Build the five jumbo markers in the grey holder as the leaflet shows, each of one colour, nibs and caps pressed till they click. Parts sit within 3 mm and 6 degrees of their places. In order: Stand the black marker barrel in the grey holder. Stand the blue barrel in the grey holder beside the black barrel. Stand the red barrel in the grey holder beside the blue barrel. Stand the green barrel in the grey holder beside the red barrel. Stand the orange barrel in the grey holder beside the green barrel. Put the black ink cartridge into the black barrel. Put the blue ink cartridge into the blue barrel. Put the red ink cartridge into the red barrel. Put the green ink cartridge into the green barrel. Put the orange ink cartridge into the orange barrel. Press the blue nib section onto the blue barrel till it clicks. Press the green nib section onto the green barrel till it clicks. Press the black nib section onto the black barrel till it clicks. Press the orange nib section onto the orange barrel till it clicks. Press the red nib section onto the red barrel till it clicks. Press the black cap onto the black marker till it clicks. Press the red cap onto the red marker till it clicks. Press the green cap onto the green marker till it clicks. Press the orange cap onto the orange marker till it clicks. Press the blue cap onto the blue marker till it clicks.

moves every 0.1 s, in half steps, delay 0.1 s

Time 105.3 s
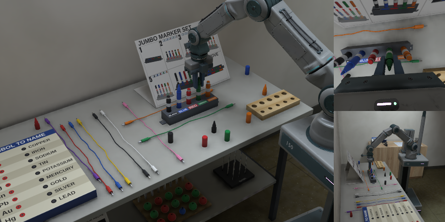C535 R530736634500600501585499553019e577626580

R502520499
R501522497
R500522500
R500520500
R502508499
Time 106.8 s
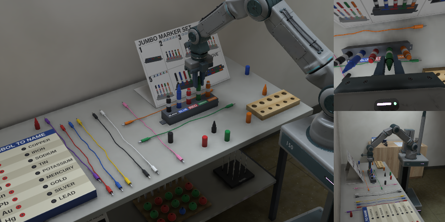C535 R530736634500600500585500553034e577625580

hold
R502494499
R500468500
R500436500
R499408498
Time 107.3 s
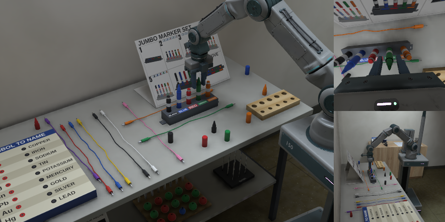C535 R531734634500600500585500553036e577625579

R503402492
R511428466
R520466438
R527514419
R526546418
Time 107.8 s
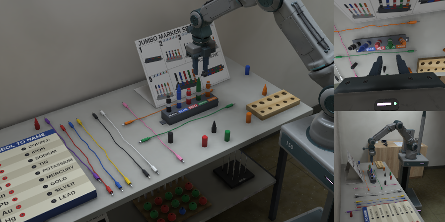C535 R532716628500600500585500553036e584613571

R526566418
R524568418
R527568419
R527568419
R526566422
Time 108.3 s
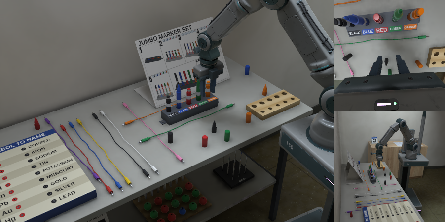C535 R538731607500600500585500553036e583610563

R524560427
R520546442
R513532461
R507516481
hold
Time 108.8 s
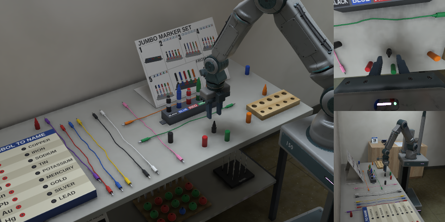C535 R543744591500600500585500553036e579611560

R500500500
hold
hold
R500526500
R502550499
R502566499
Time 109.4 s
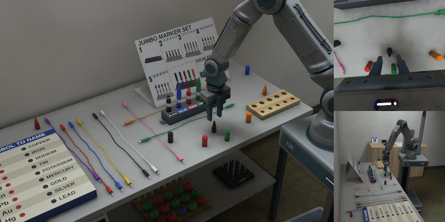C535 R543746590500600500585500553036e578612561

R500562500
R500548500
R497532499
R499514498
hold
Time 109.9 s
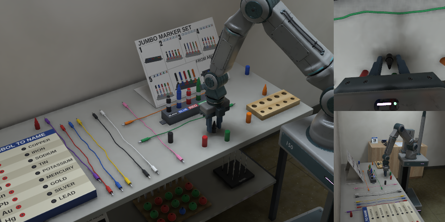C535 R543760590500600500585500553036e571621566

R500500500
R500500500500500500464
R500500500
hold
hold
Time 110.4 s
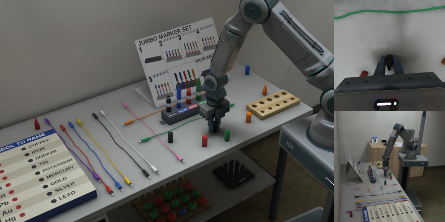C535 R543761590500600500585500553019e571621566

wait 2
R498472501
R493442503
R479420512e534456478
R459418521e527466481
R436428534
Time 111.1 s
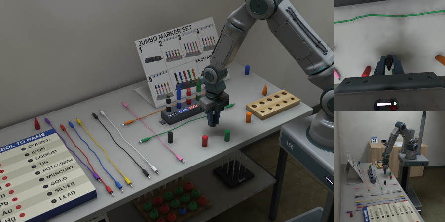C535 R542751591500600500585500553019e575616563

R419442540
R410456544
R407462547
R407464547
R407466547
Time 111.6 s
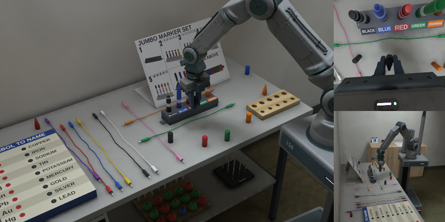C535 R522736601501600500585500553019e573617562

R409466546
R415470544
R435484532
R458500519
R482504508
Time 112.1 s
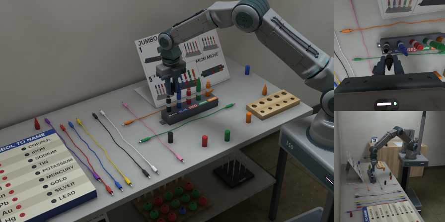C535 R501729612501600500585499553019e565629567

R495502503
hold
R500500500500498500500
hold
hold
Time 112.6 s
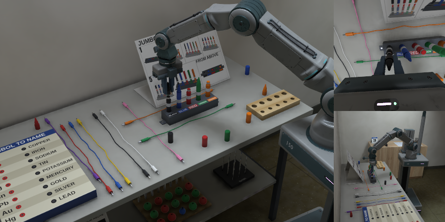C535 R499729614500600500584500554019e563632568

hold
R500508500
R500518500
R500522500
R500520500
R502520499
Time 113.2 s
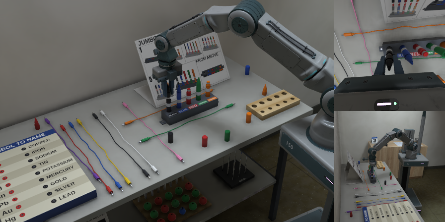C535 R499732614500600500584500554019e563633568

R500522500
R500520500
R500516500
R502514499
R500518500
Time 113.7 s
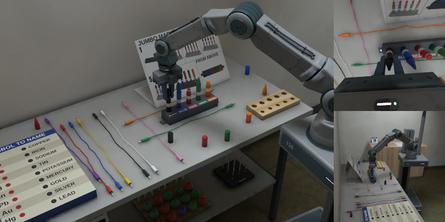C535 R499736614500600500584500554019e562635569

R500522500
R500524500
hold
R502520499
R501508497
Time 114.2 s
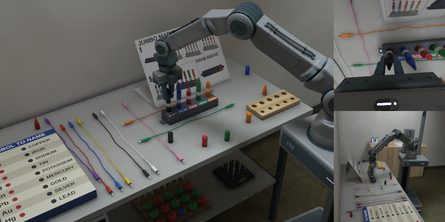C535 R499737614500600500584500554019e561636569

R501494497
R501488497
R502484499
R502488499
hold
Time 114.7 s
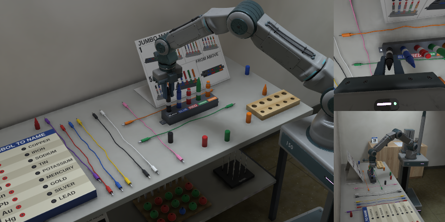C535 R499734614500600500584500554019e562634568

hold
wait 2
R502508499
R502516499499500498517
R502516499
hold
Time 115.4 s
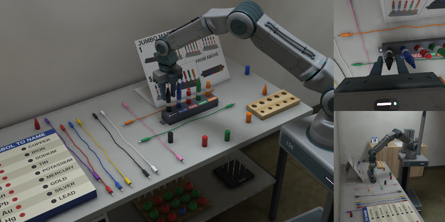C535 R499736613501600500584499554036e562635568

R500500500
R500494500
R500464500
R500428500
R500398500
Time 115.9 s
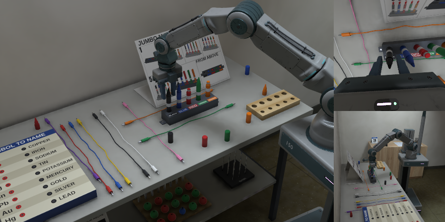C535 R499732614501600500584499554036e562634568

R508392503
R534408515
R564434528
R590478538
R601512542
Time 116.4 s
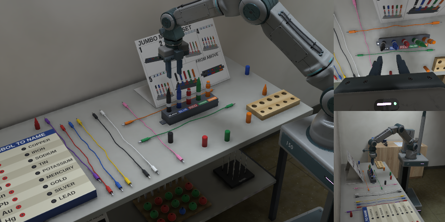C535 R507710617501600500584499554036e571622566

R603534543
R602536543
R603536543e545480530
R603536543500500500500
R603538543
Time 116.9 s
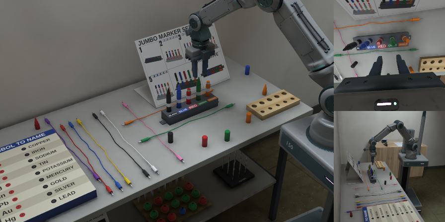C535 R536719629501600500584500554036e585613572

R602538543
R602536543
R603536543
R603538543
R602538543
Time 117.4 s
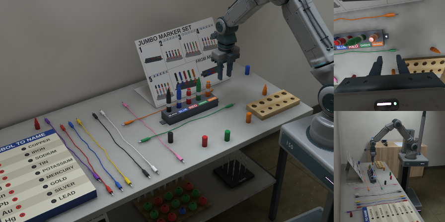C535 R560728638501600500584500554036e592612579

R602536543
R602536543
R603536543
R603538543
R599536542
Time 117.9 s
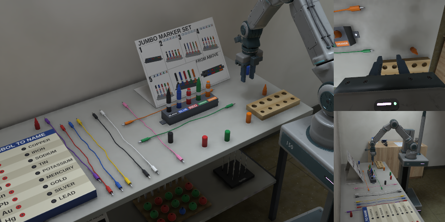C535 R586738648501600500584499554036e602615589

R593534539501500502500
R574528532
R552518522
R525510511
R508502503
